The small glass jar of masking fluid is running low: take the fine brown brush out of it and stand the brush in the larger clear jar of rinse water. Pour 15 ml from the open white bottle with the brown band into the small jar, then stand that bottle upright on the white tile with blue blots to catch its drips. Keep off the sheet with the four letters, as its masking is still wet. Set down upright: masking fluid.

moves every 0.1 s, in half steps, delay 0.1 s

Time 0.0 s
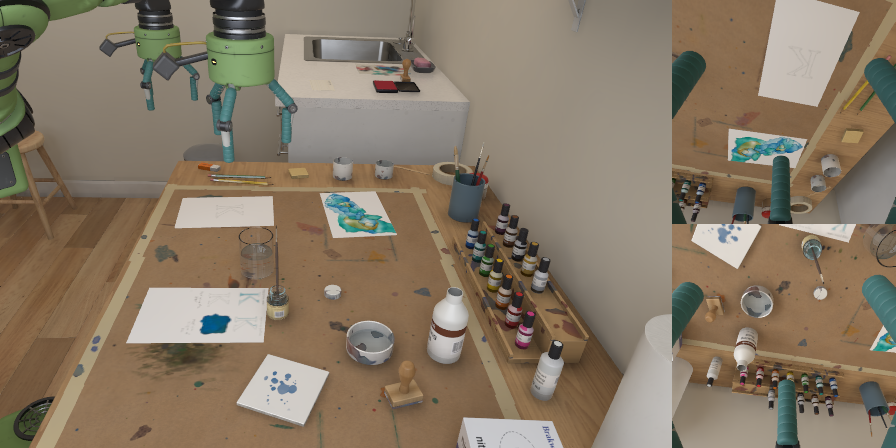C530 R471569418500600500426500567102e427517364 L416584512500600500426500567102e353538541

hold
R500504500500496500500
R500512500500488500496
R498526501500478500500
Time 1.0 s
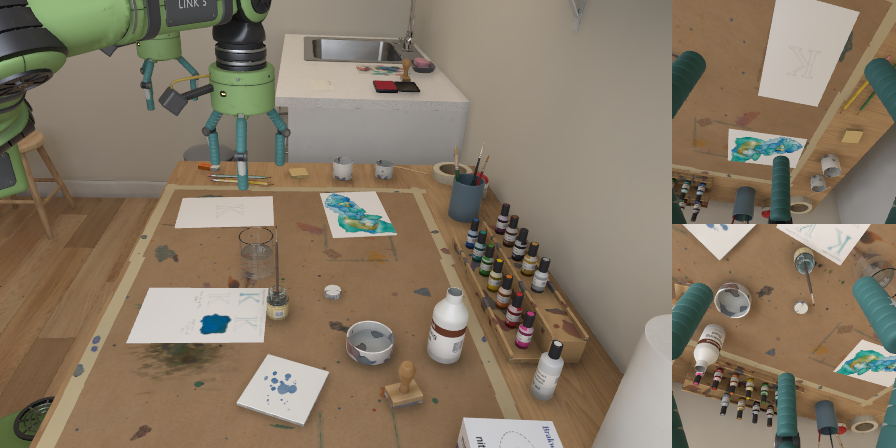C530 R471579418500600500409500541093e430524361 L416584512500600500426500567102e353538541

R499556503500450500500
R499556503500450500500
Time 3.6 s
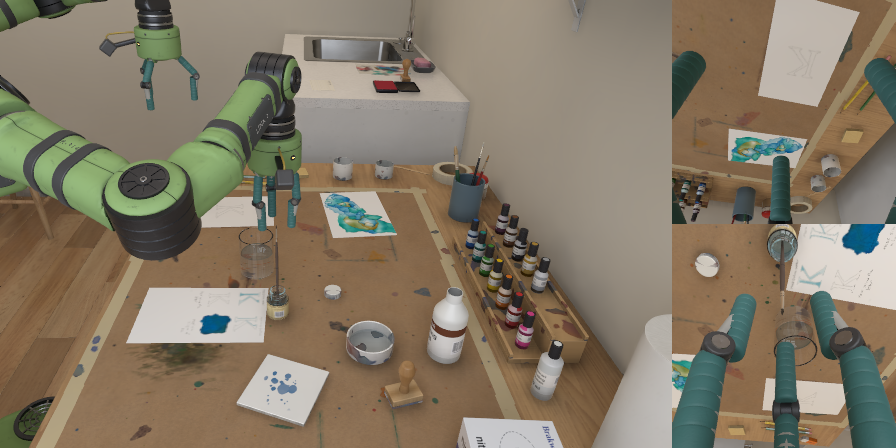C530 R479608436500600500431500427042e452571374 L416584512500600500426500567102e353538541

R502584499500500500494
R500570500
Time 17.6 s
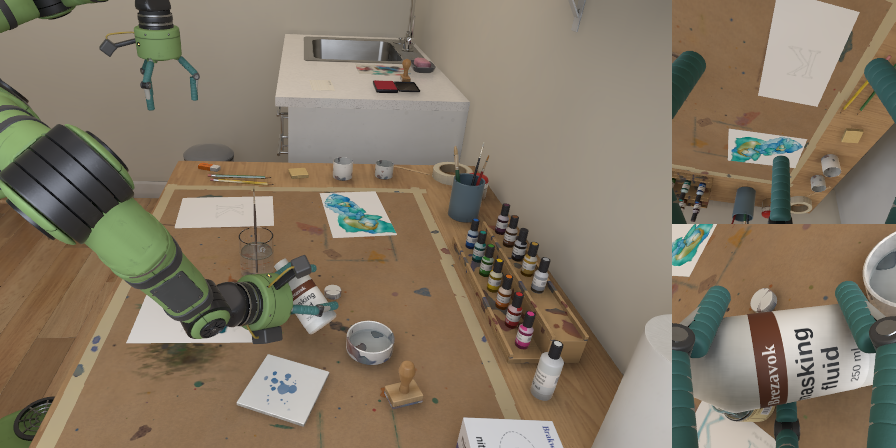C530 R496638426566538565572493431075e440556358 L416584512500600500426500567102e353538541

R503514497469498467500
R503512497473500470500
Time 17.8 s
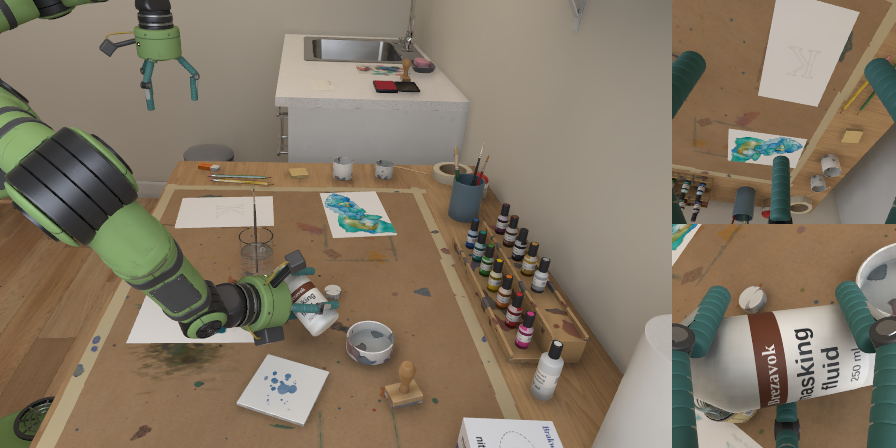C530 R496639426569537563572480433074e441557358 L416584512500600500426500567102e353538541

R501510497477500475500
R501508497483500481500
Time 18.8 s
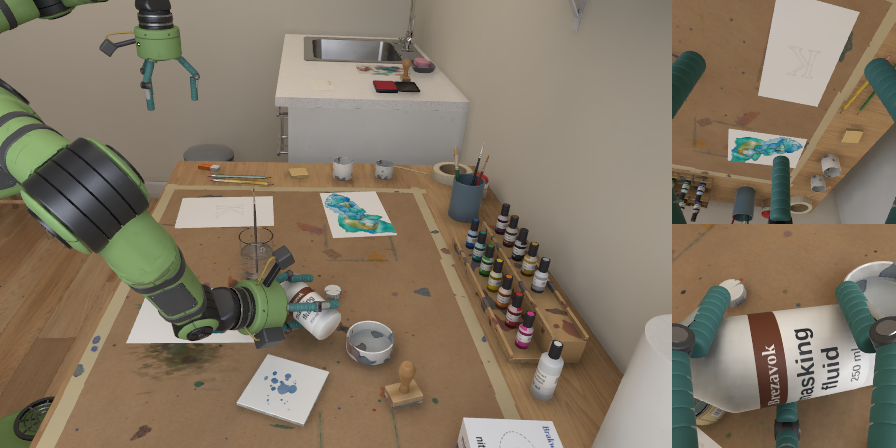C530 R497641425574535557567460438074e443560360 L416584512500600500426500567102e353538541

hold
hold
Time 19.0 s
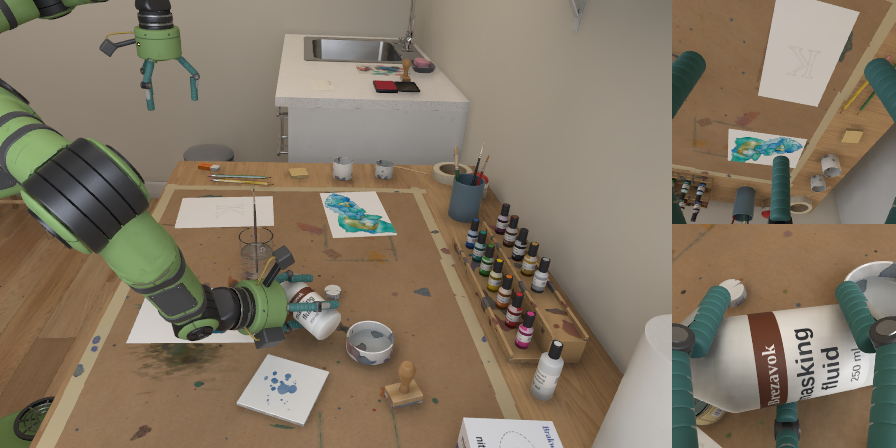C530 R497641425574535558567460438074e443560360 L416584512500600500426500567102e353538541

hold
R500498500496500495500
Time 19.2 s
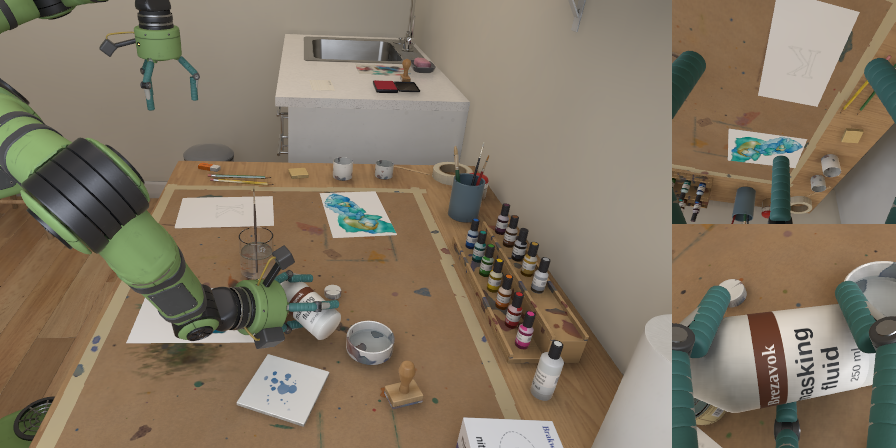C530 R497641425574535558567460438074e443560360 L416584512500600500426500567102e353538541

R500496500492500490500
R500494500488500488500
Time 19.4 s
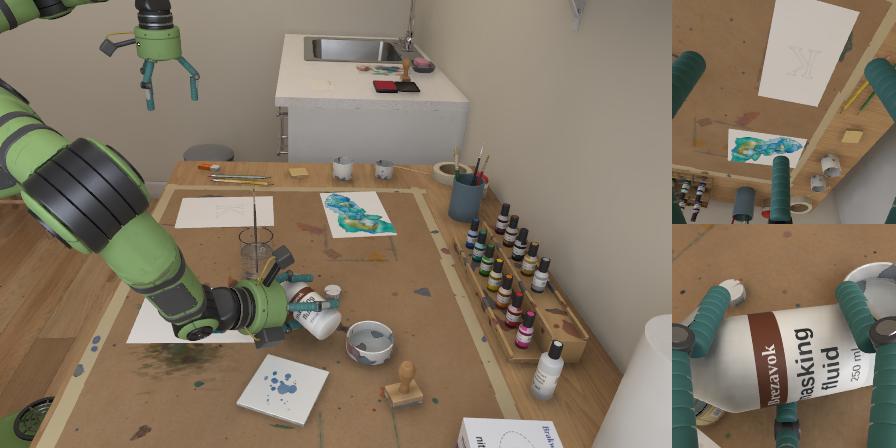C530 R497641425574534557567458438074e443560360 L416584512500600500426500567102e353538541

R499492498488500486500
R497492499488500486500
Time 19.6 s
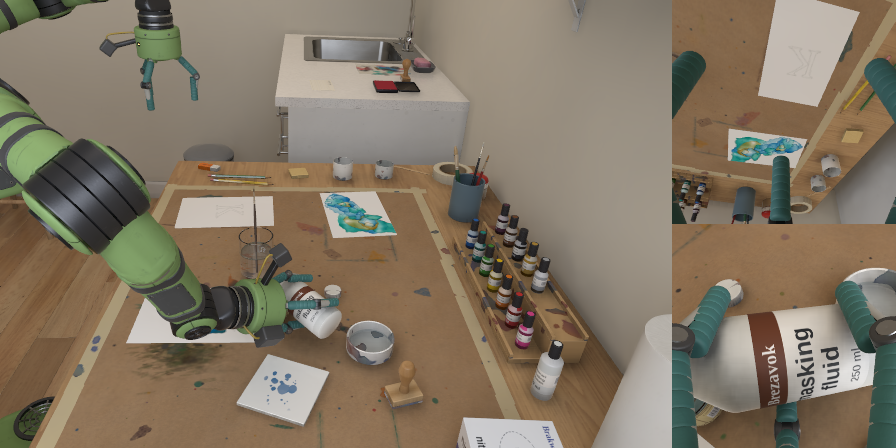C530 R497640425576534556565454440074e443560360 L416584512500600500426500567102e353538541

R498494501488500488500
R500496500
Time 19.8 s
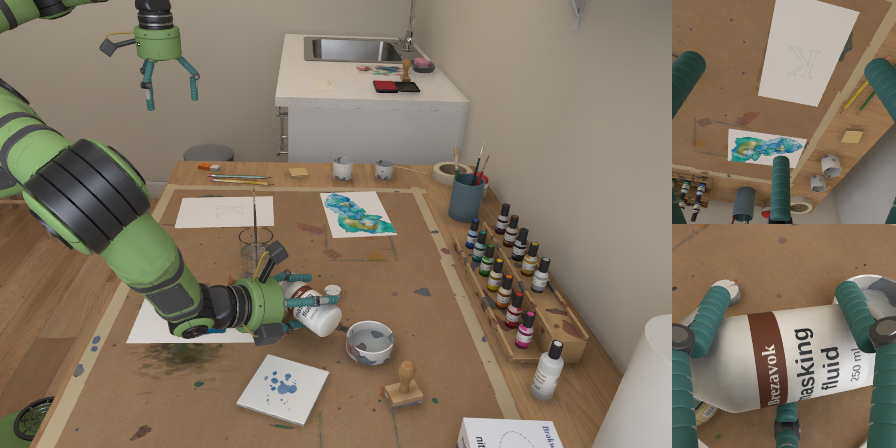C530 R497640425577532555563449441074e443560360 L416584512500600500426500567102e353538541

R500498500496500495500
R500498500
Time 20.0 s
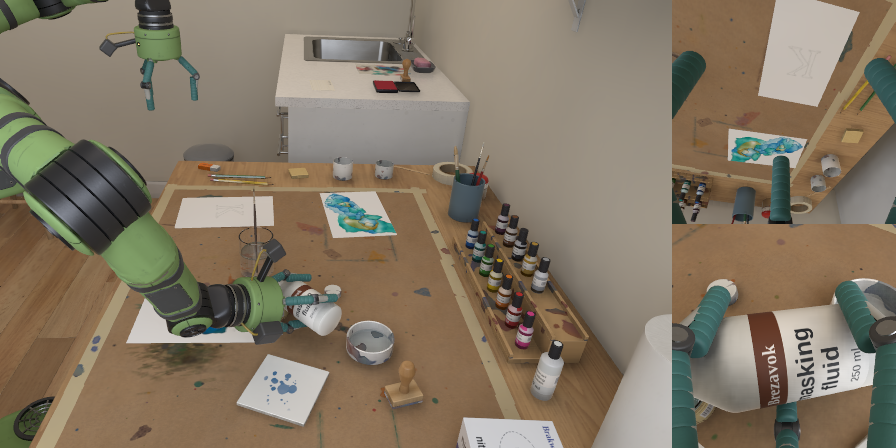C530 R497639425578532554562446443074e443560360 L416584512500600500426500567102e353538541

hold
hold
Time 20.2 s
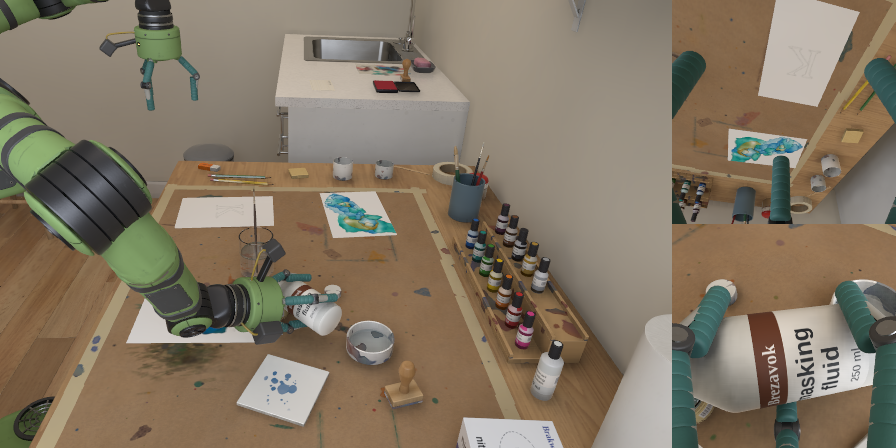C530 R497639425578532554561446443074e443561361 L416584512500600500426500567102e353538541

hold
hold
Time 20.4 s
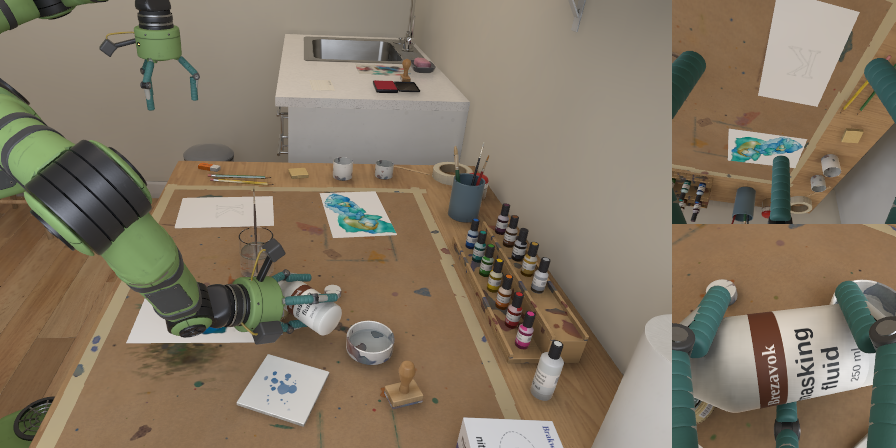C530 R497639425578532554561445443074e443561361 L416584512500600500426500567102e353538541

hold
hold
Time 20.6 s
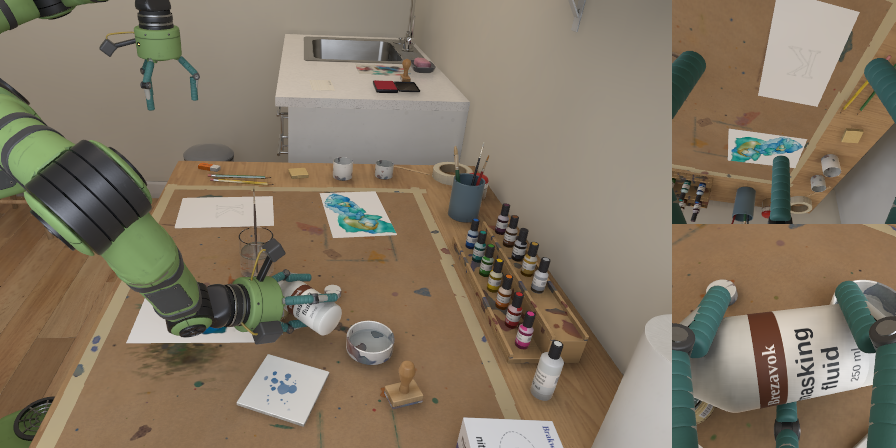C530 R497639425578532554561446443074e443561361 L416584512500600500426500567102e353538541

hold
hold
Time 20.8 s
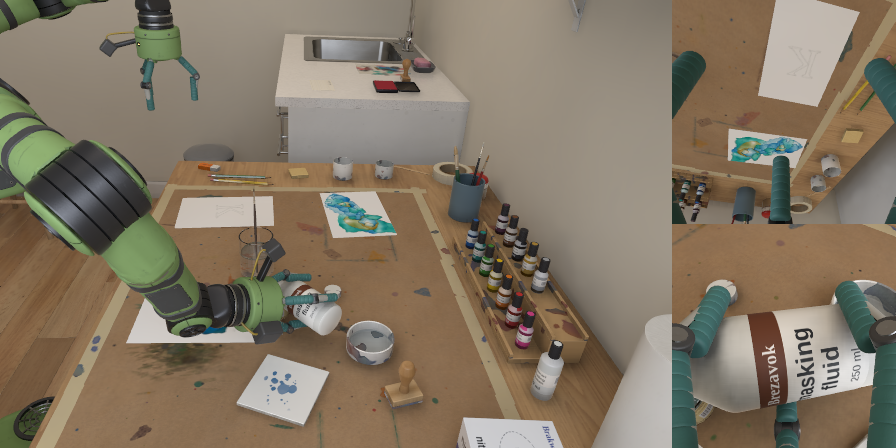C530 R497639425578532554561446443074e443561361 L416584512500600500426500567102e353538541

hold
R500498500499500498500
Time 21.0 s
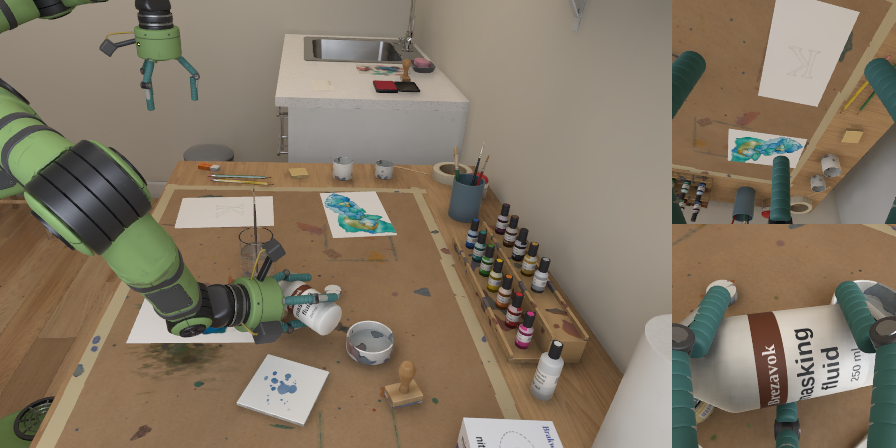C530 R497639425578532554561446443074e443561361 L416584512500600500426500567102e353538541

hold
hold
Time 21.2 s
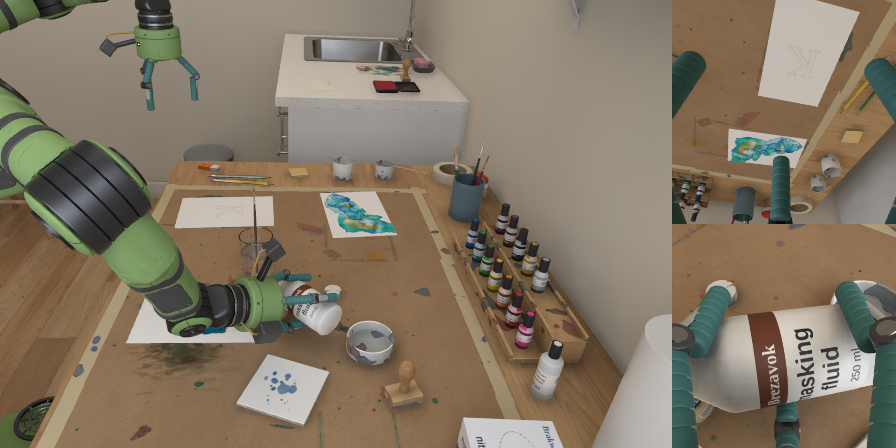C530 R497639425578531554561445443074e443561361 L416584512500600500426500567102e353538541

hold
hold
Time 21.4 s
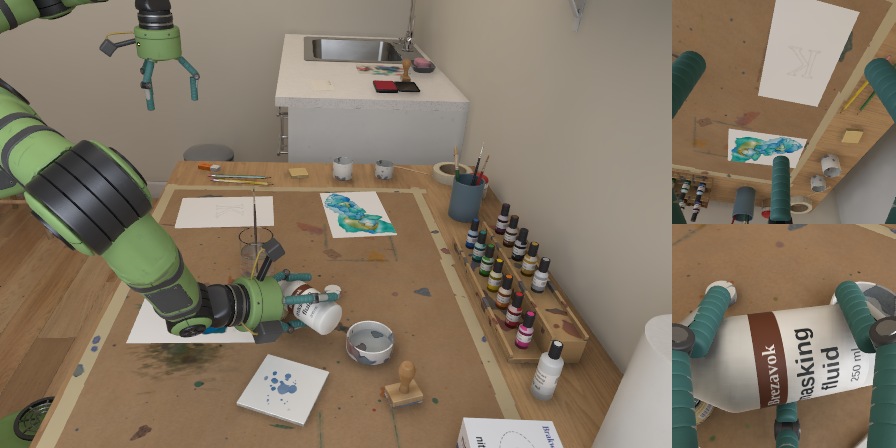C530 R497639425578531554561445443074e443561361 L416584512500600500426500567102e353538541

hold
hold
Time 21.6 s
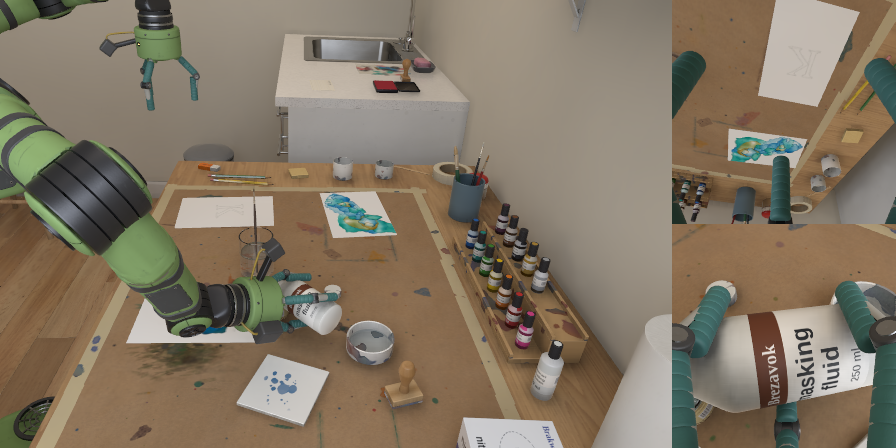C530 R497639425578531554561445443074e443561361 L416584512500600500426500567102e353538541

hold
hold
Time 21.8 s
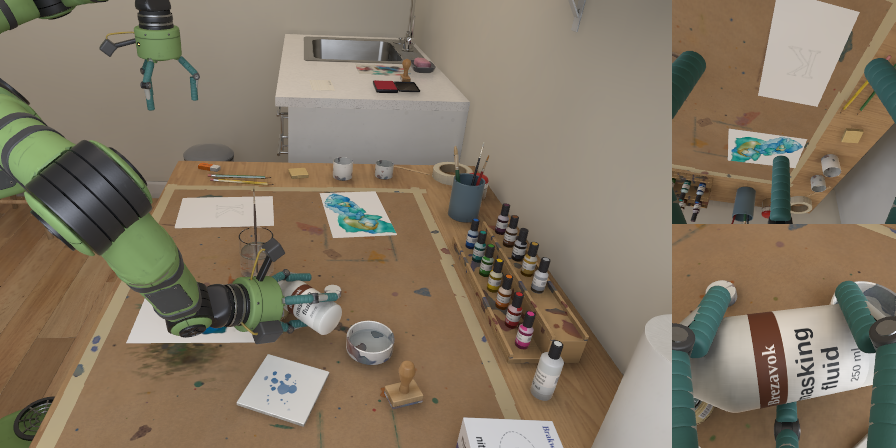C530 R497639425578531554561445443074e443561361 L416584512500600500426500567102e353538541

hold
R500498500497500497500
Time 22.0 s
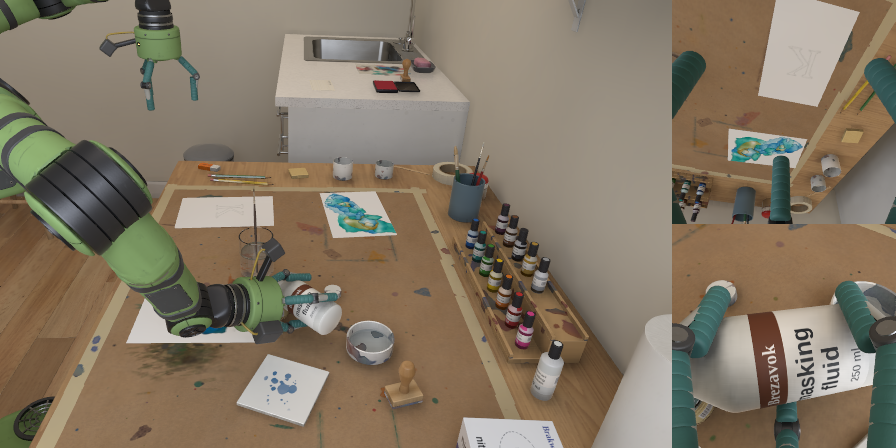C530 R497639425578531554561445443074e443561361 L416584512500600500426500567102e353538541

R498496501496500495500
R498494501496500495500
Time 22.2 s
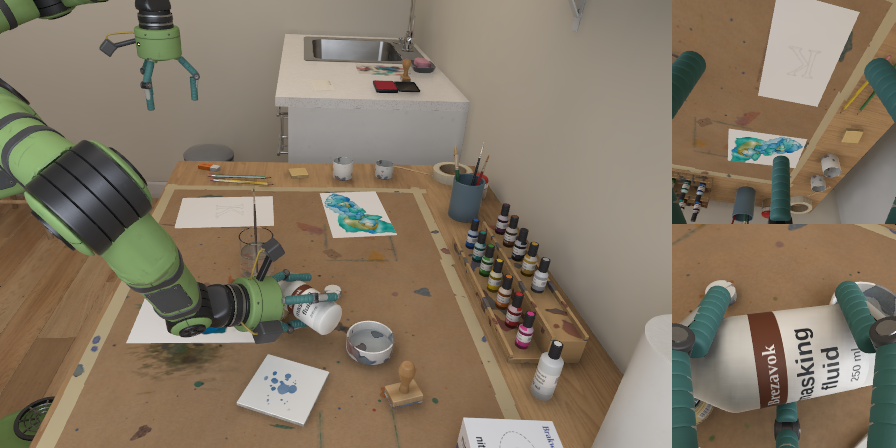C530 R497639425579531553561444444074e443561361 L416584512500600500426500567102e353538541

hold
R500498500
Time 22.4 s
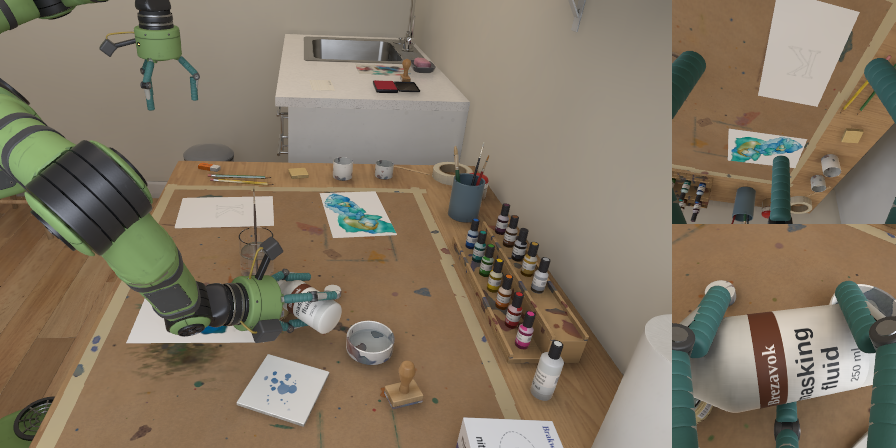C530 R496639425579531553560442444074e443561361 L416584512500600500426500567102e353538541

hold
hold
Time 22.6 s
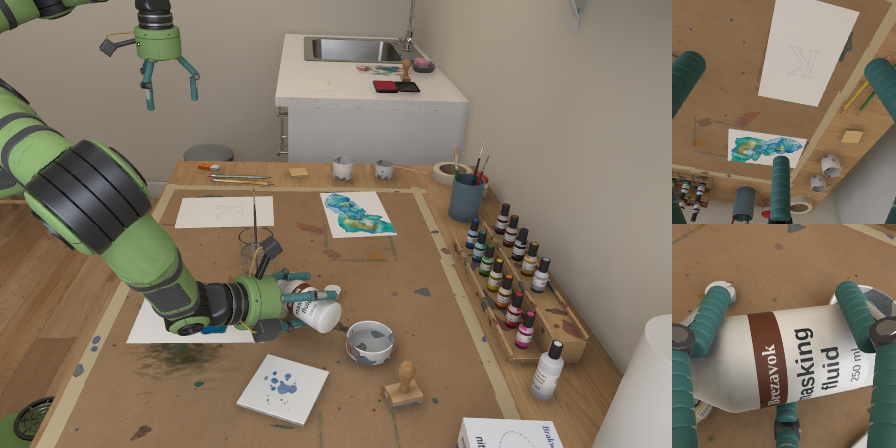C530 R496639425579530553560442444074e443561361 L416584512500600500426500567102e353538541

hold
hold
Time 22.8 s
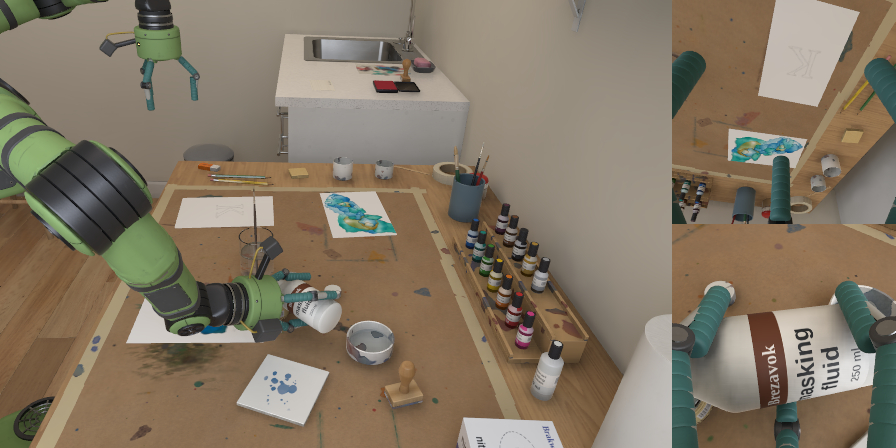C530 R497639425579530553560442444074e443561361 L416584512500600500426500567102e353538541

hold
hold
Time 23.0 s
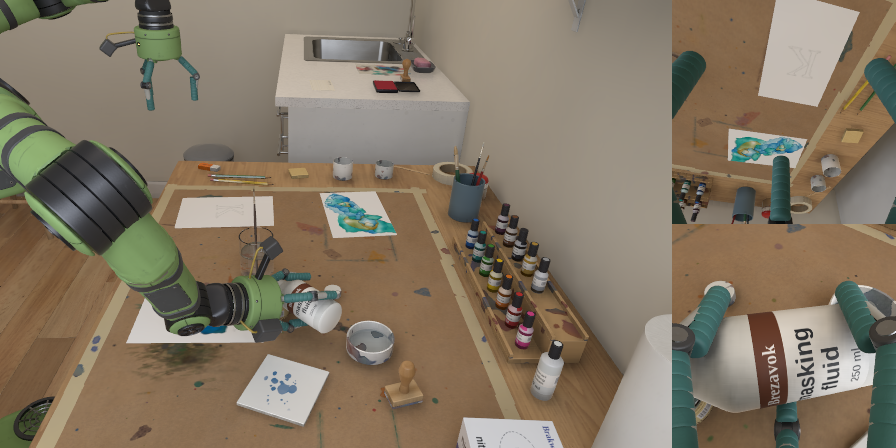C530 R496639425579530553560442444074e443561361 L416584512500600500426500567102e353538541

hold
hold
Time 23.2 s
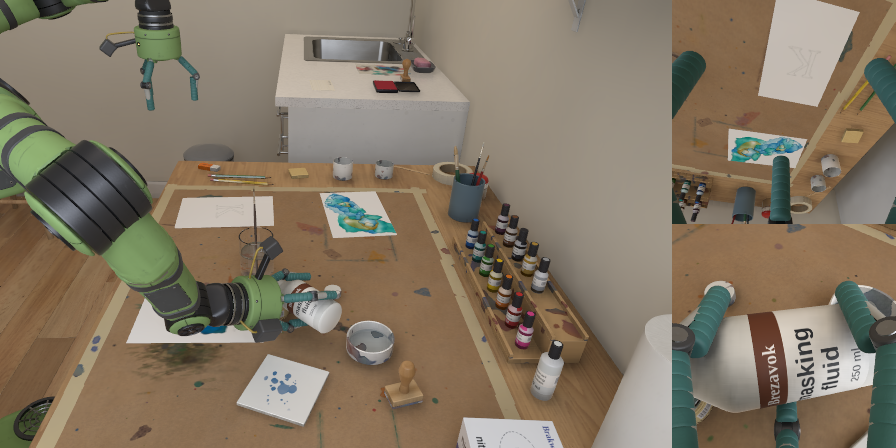C530 R496639425579530553560442444074e443561361 L416584512500600500426500567102e353538541

hold
hold
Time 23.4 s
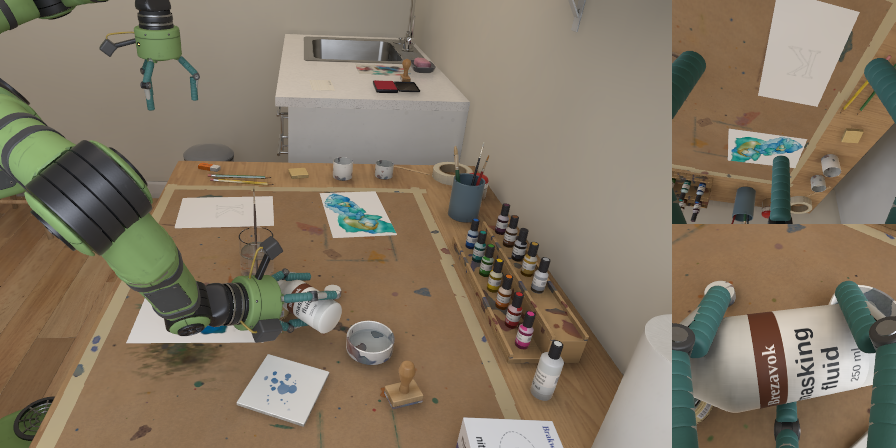C530 R496639425579530553560442444074e443561361 L416584512500600500426500567102e353538541

hold
R500504500505500507500
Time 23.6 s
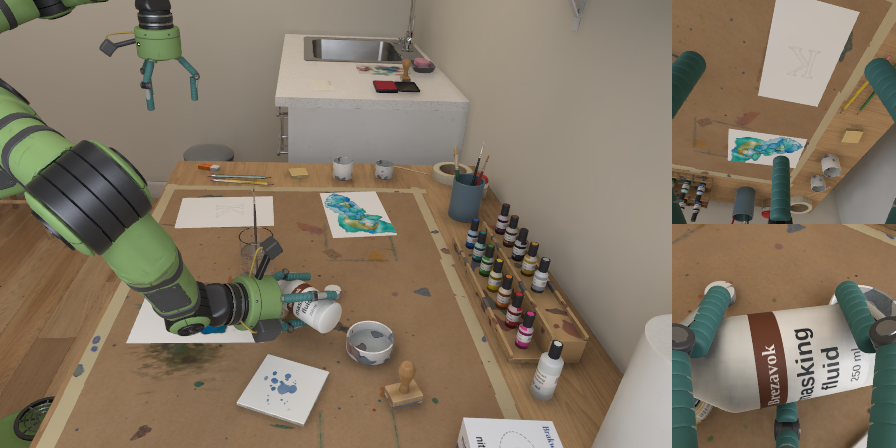C530 R496639425579530553560442444074e443561361 L416584512500600500426500567102e353538541

R502508499512500512500
R501510497519500520500
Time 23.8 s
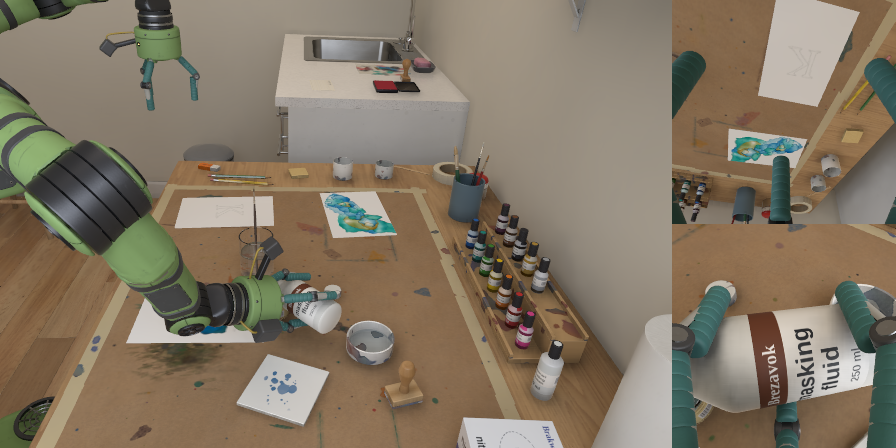C530 R496639425579531553561444443074e443561361 L416584512500600500426500567102e353538541

R501508497523500523500
R501502497521500524500
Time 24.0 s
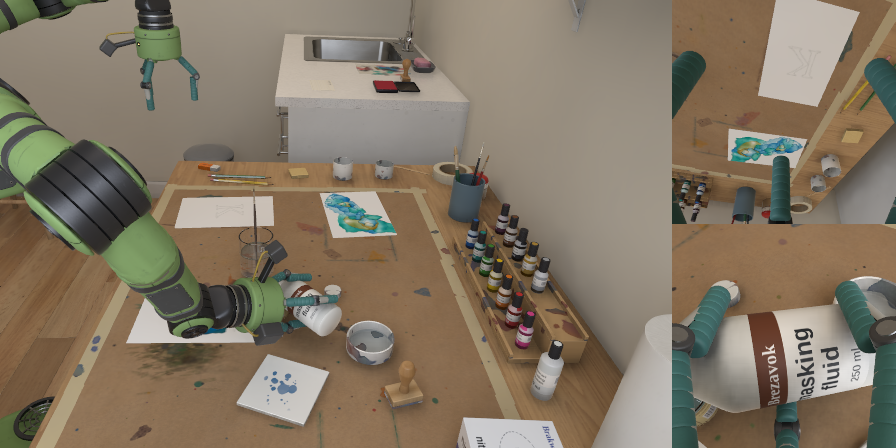C530 R497640425577532555564451440074e443560360 L416584512500600500426500567102e353538541

R500498500517500521500
R500496500512500514500
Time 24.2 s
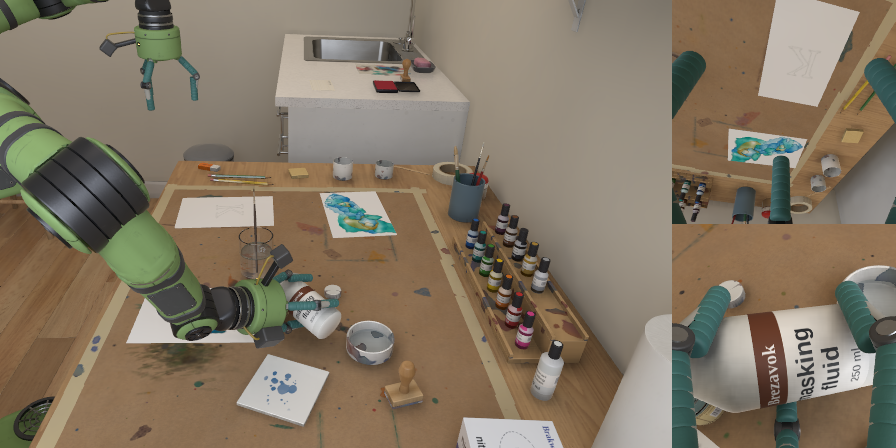C530 R497640425574534558567460438074e443560360 L416584512500600500426500567102e353538541

hold
hold
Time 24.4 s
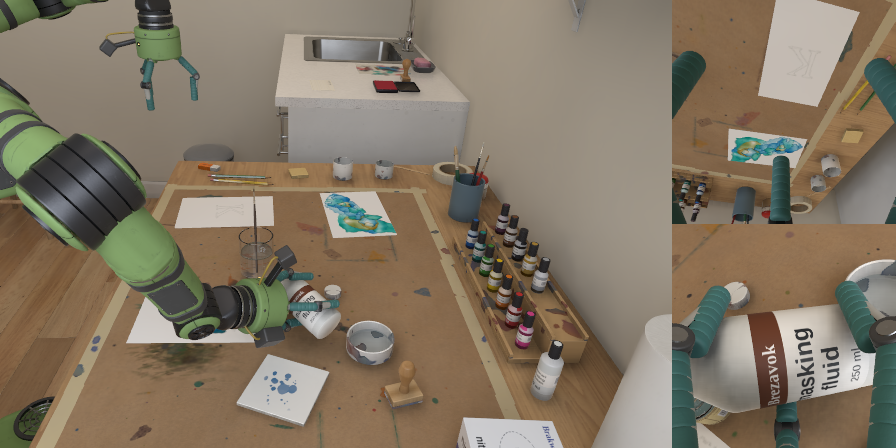C530 R497640425573535559569465436074e442559360 L416584512500600500426500567102e353538541

hold
hold
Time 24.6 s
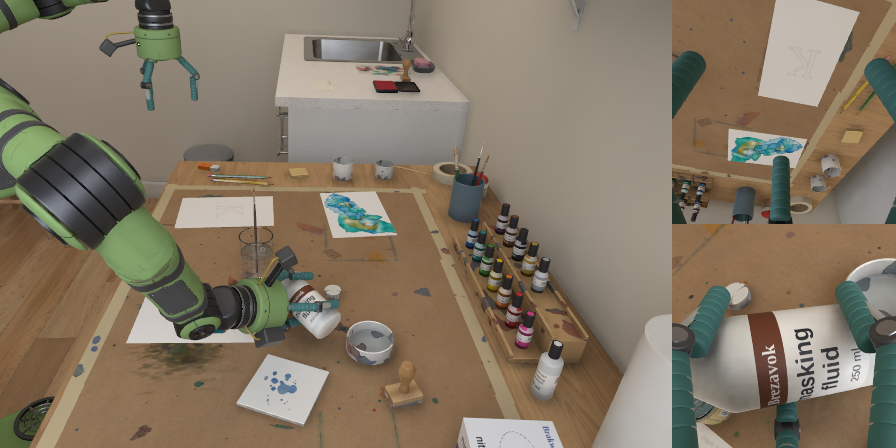C530 R497640425573535559569466436074e442559360 L416584512500600500426500567102e353538541

hold
hold
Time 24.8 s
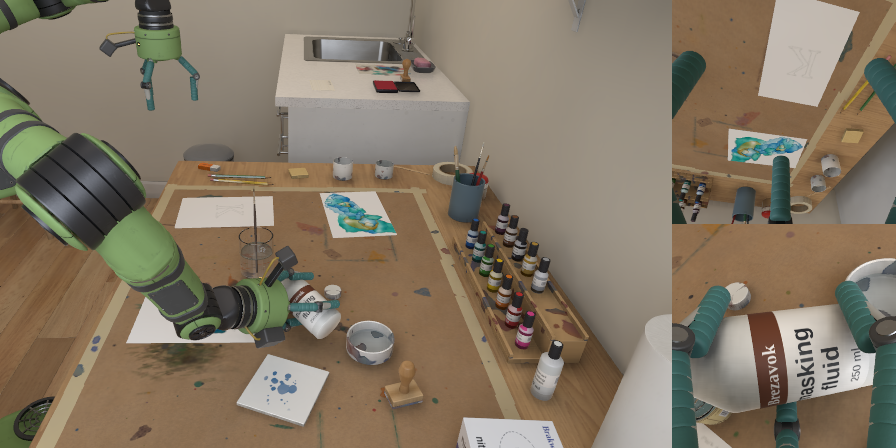C530 R497640425573535559569466436074e442559360 L416584512500600500426500567102e353538541

hold
hold
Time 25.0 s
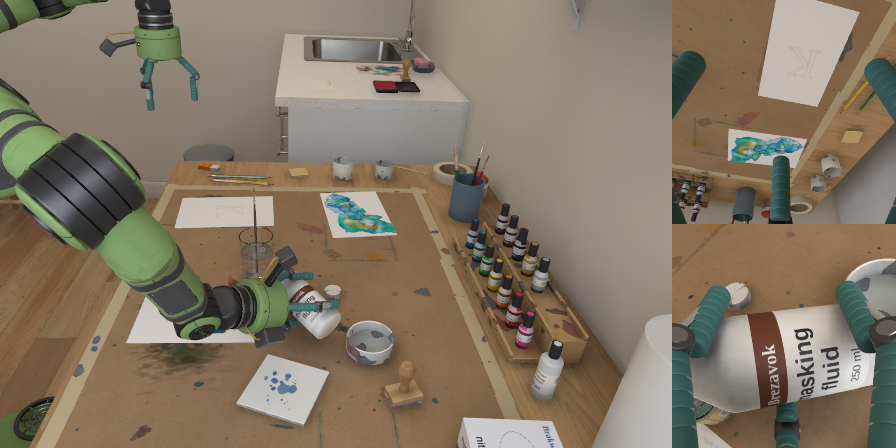C530 R497640425573535559569465436074e442559360 L416584512500600500426500567102e353538541

hold
R500496500504500505500
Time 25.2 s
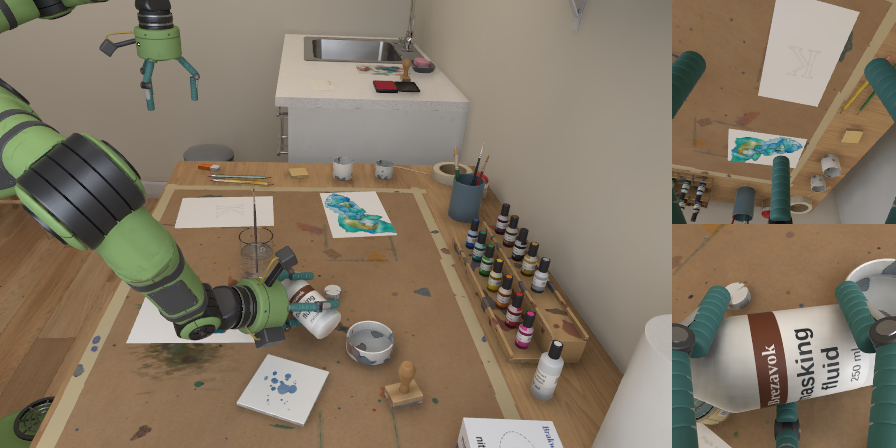C530 R497640425573535559569465436074e442559360 L416584512500600500426500567102e353538541

R498494501508500510500e492498490
R498490501517500519500
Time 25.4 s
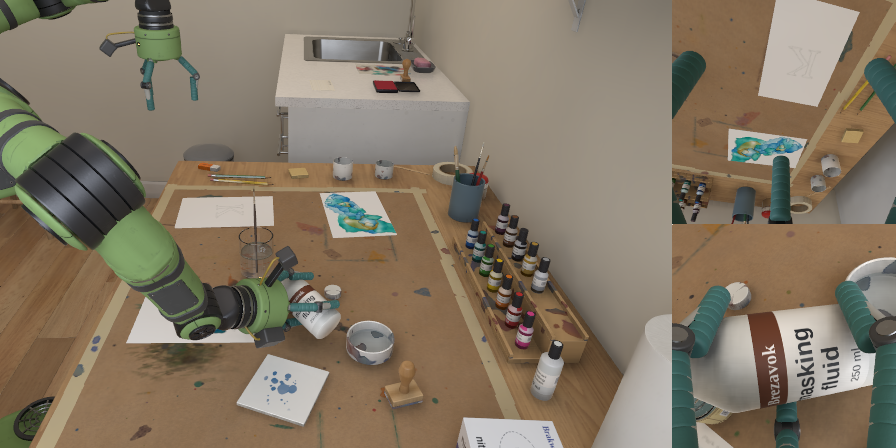C530 R497640425572536559569467436074e442558360 L416584512500600500426500567102e353538541

R494488502523502525500
R495488504528500532500
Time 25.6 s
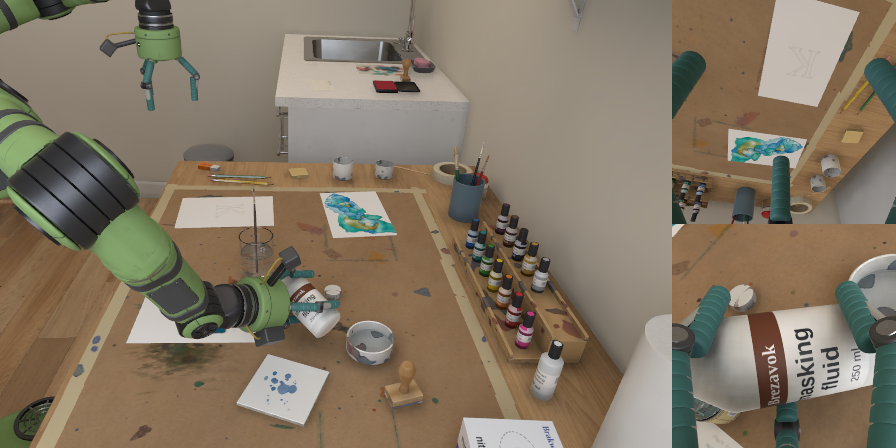C530 R497639425570537561571474434074e441558358 L416584512500600500426500567102e353538541

R493488503531502533500
R492490486533502532500
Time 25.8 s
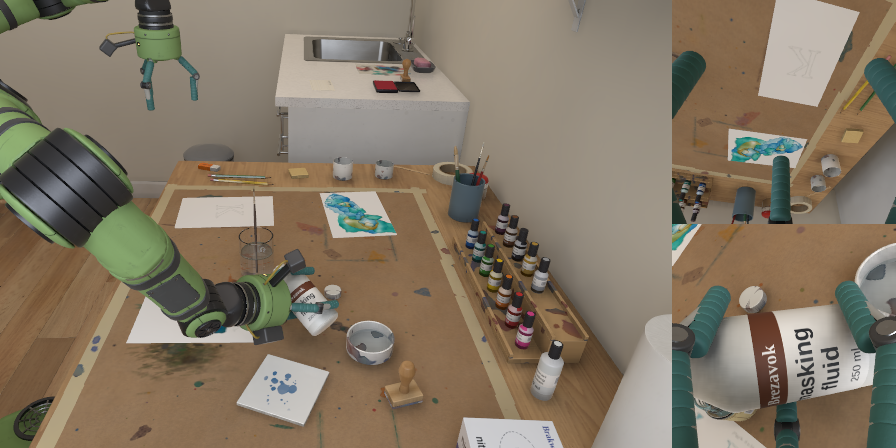C530 R496638426567538564573487432074e440557358 L416584512500600500426500567102e353538541

R488492470533506532500
R488494460535508531500
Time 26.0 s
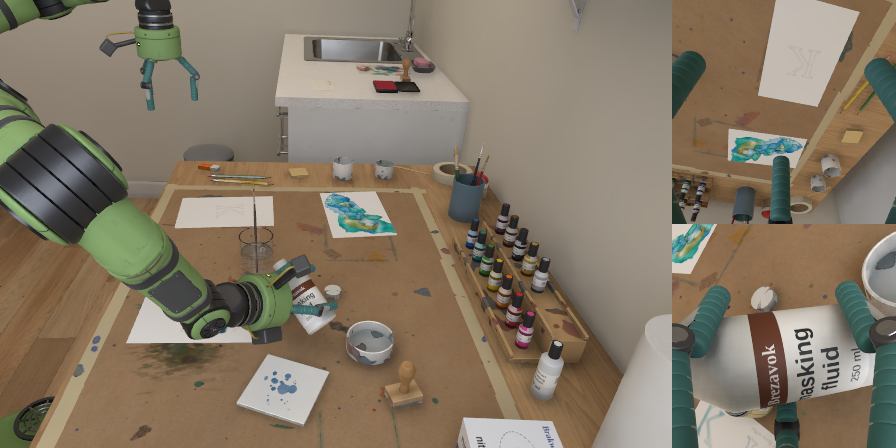C530 R495637425564537567573500431074e439556357 L416584512500600500426500567102e353538541

R490496461535512531500
R493500468536514529500
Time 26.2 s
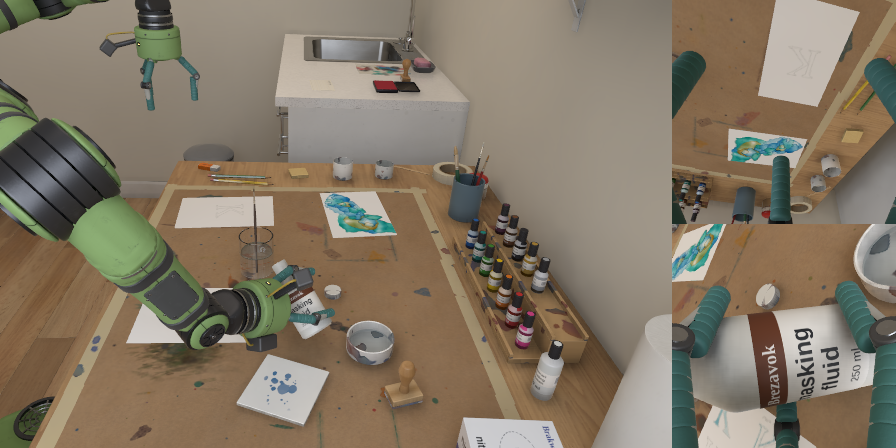C530 R494637421562537569570513430074e438554356 L416584512500600500426500567102e353538541

R496500474536514529500
R496500469536514529500
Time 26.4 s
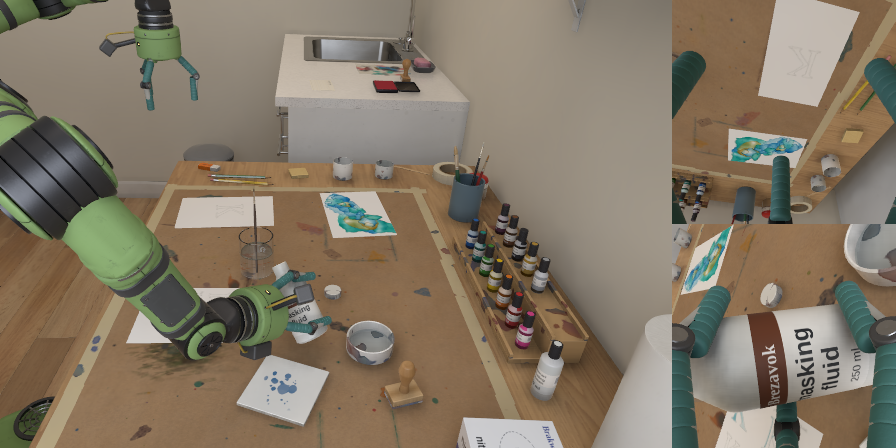C530 R494636418562534570566526429074e438553356 L416584512500600500426500567102e353538541

R493500457536514529500
R492500445535516527500
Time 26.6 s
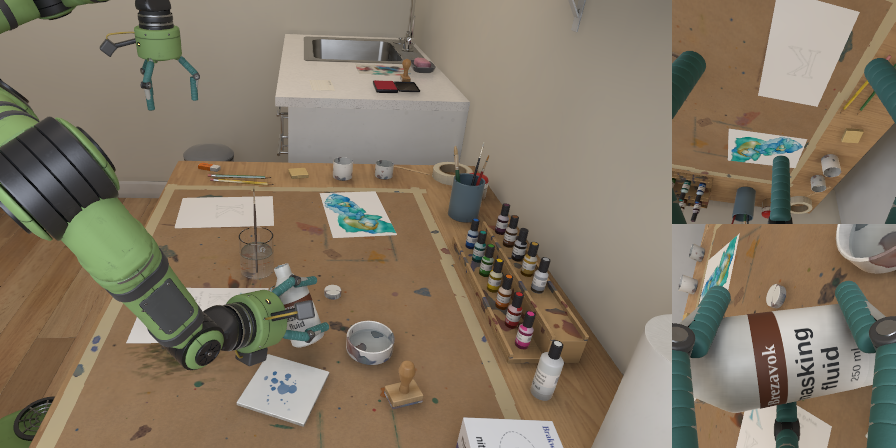C530 R493637416562532572560539430074e438554356 L416584512500600500426500567102e353538541

R488500436535516527500
R489500431535516527500
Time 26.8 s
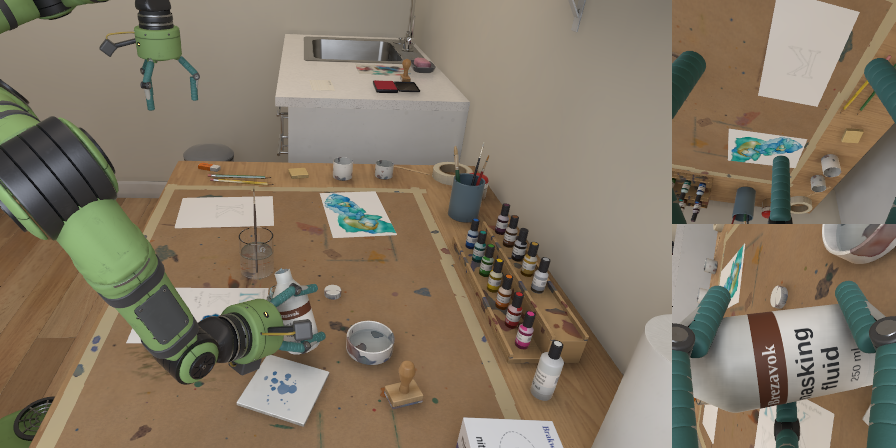C530 R493637411563530572553551432074e438554356 L416584512500600500426500567102e353538541

R490500428536514529500
R490502428533514527500
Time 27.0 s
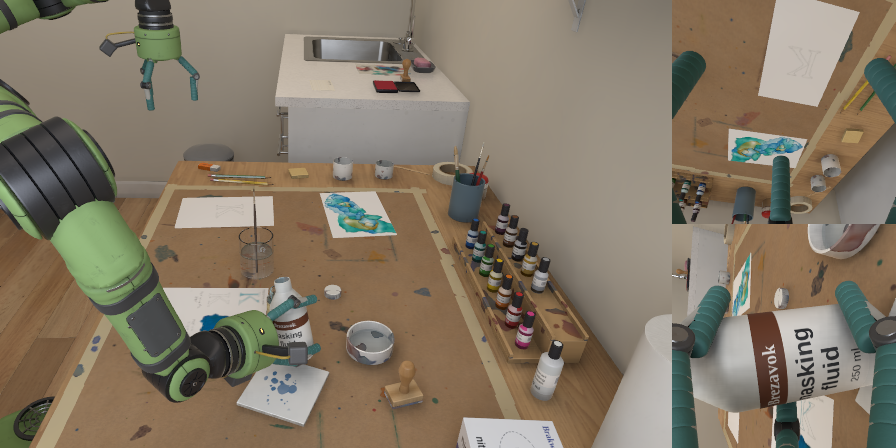C530 R492637405564528572546562436074e438553356 L416584512500600500426500567102e353538541

R490500433532512526500
R490500446526510522500
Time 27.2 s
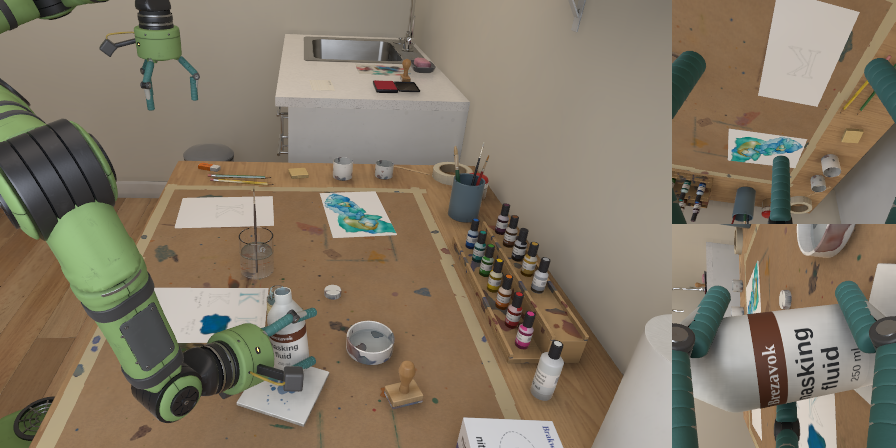C530 R491637399564526572538571441074e438554356 L416584512500600500426500567102e353538541

R493500462519508516500
R497500477
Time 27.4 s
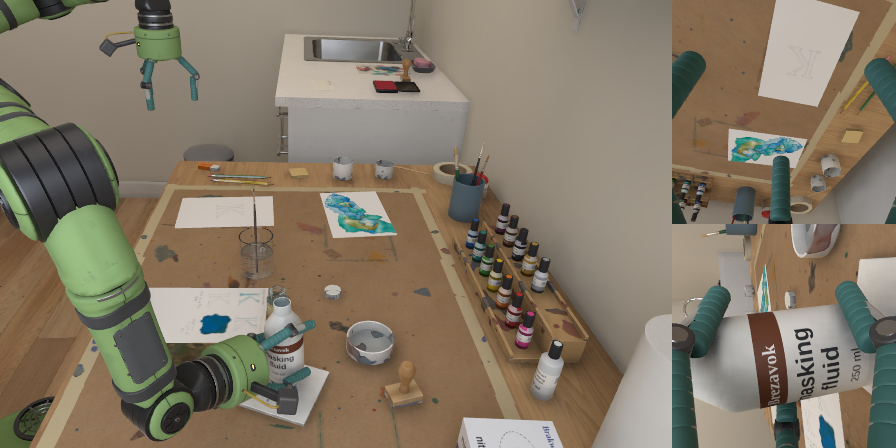C530 R490637394564524573532578446074e438554356 L416584512500600500426500567102e353538541

hold
hold
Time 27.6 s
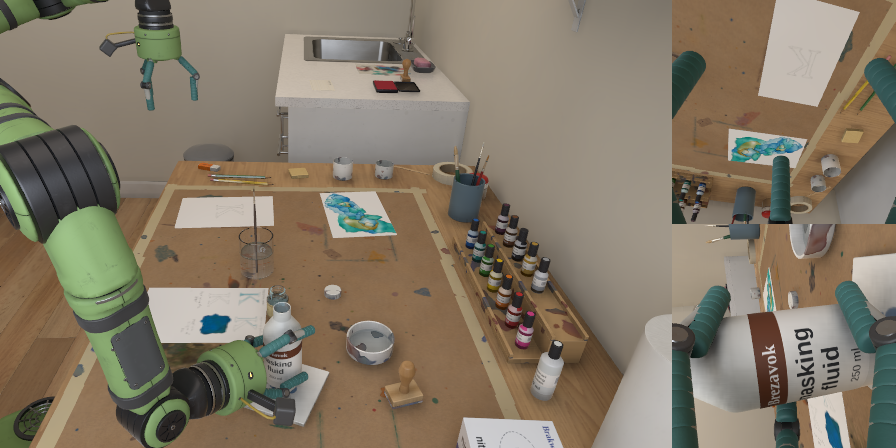C530 R490637392565524572529580448074e438555356 L416584512500600500426500567102e353538541

R500500500
hold
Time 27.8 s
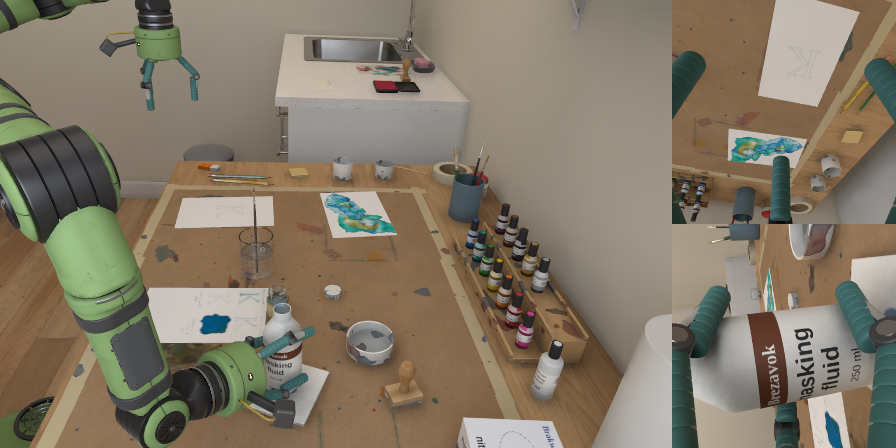C530 R490637392565524572529580448074e438555356 L416584512500600500426500567102e353538541

hold
R500514500
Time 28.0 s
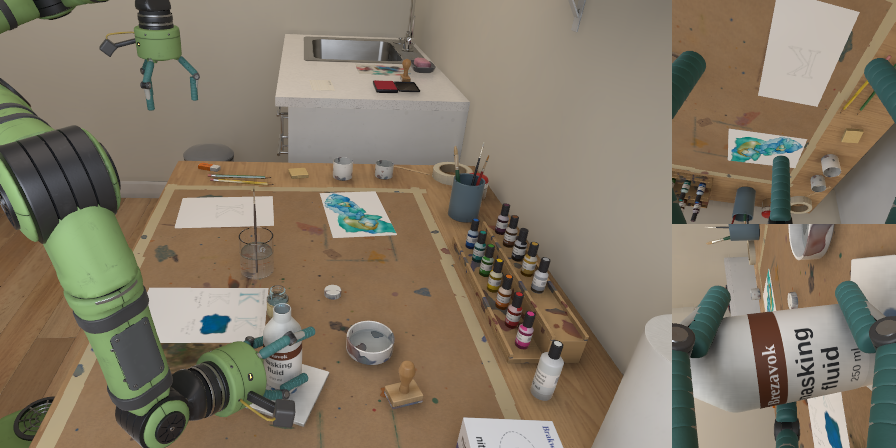C530 R490637392565524572529580448074e438555356 L416584512500600500426500567102e353538541

R500528500
R500534500
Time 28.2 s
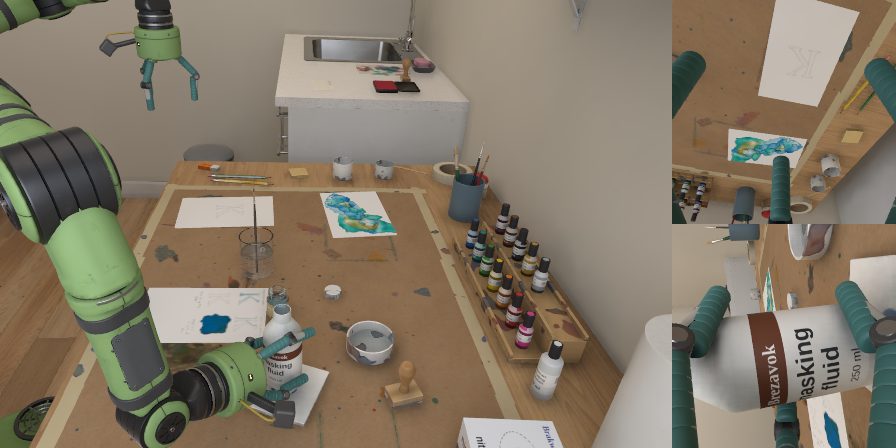C530 R490638392565524572529580448074e439555356 L416584512500600500426500567102e353538541

R500530500
hold
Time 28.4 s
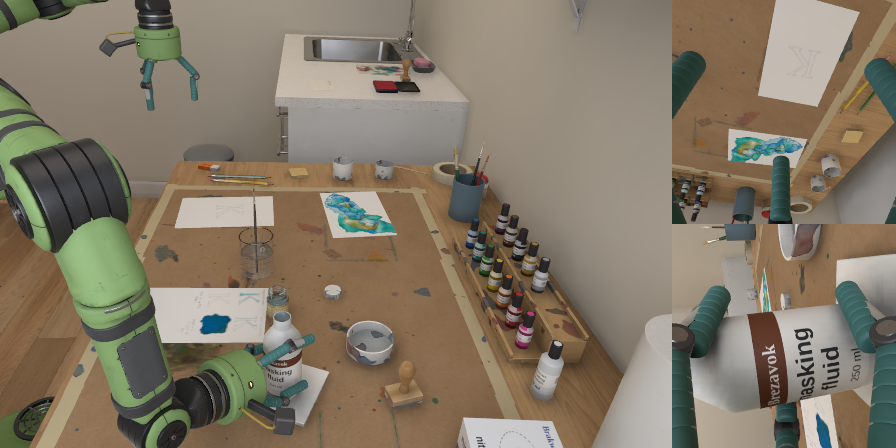C530 R490641392565524572529580448074e440558358 L416584512500600500426500567102e353538541

hold
hold
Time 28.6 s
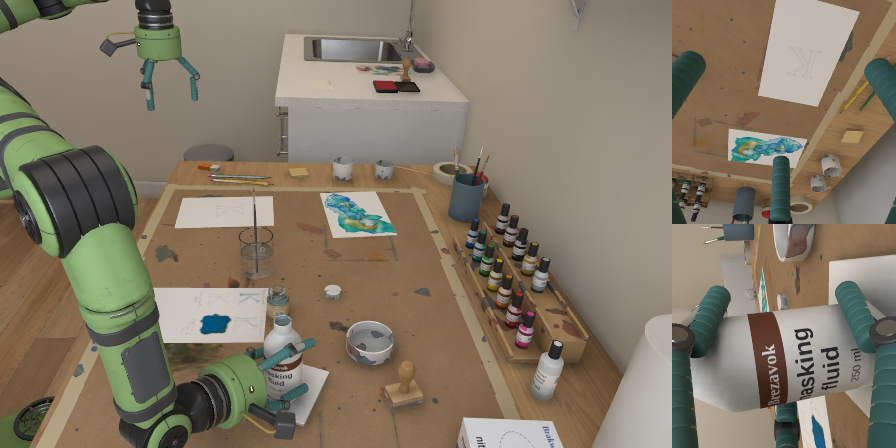C530 R490642392565523572529580448075e441560358 L416584512500600500426500567102e353538541

hold
hold
